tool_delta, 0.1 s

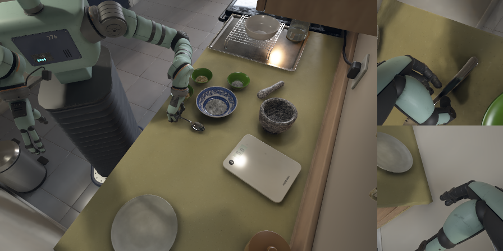R -434 536 367, 0 100 0, 22 0 -98, 81, tips 13 -10 103, 18 89 104, 3 90 105. L -76 764 595, 26 96 8, 56 -22 80, 8, tips 15 -24 90, 15 -54 91, 5 -37 62. Camera 771, -4 81 58, 100 5 0

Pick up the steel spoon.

R500500500500500500500 L500500502500500500499t500500500i500499500m500500501
